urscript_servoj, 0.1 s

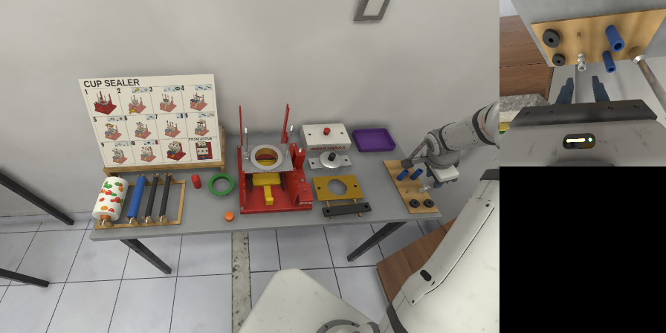R joints -2 43 97 -45 30 -90, 691 -55 91, 30 -34 -89, 77 64 1, 35. Torso joints 463. Base. Head 36 53. Camera -16 193 736, 48 35 -80, 59 -81 0
servoj([-0.0385, 0.7484, 1.6999, -0.7883, 0.5228, -1.5669])
rq_move(174)
set_torso([0.463])
set_base([0.000, 0.000, 0.0000])
set_head([0.6332, 0.9327])

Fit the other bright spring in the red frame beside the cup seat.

servoj([-0.0347, 0.7518, 1.6957, -0.7977, 0.5216, -1.5624])
set_base([0.000, 0.000, 0.0004])
